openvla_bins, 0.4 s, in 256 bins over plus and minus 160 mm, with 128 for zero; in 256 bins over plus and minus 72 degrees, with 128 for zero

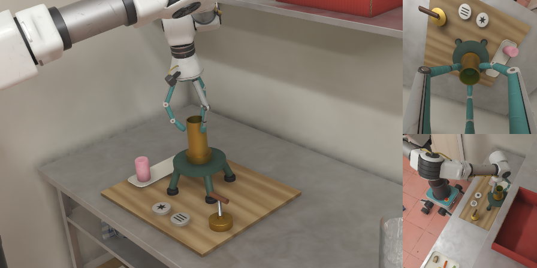R -14 -23 1586, 14 86 50, -56 -35 76, 52, tips 0 -31 199, 28 17 199, -30 17 200. Camera 873, -8 -90 -44

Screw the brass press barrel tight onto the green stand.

128 128 128 117 62 89 84 128 124 129 129 128 129 128 129 128
